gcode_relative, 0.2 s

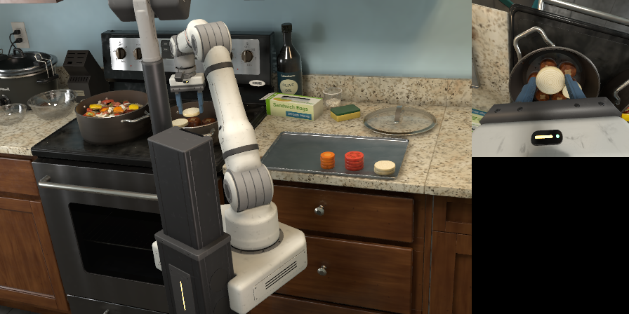R 316 502 144, -1 -1 -100, -63 77 0, 58. Base. Camera -996 -1084 923, 62 66 -43, 69 -71 -10

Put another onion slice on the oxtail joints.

G91 G1 X-5.1 Y16.6 Z-7.7 A0.0 B0.0 C0.0 S56.5
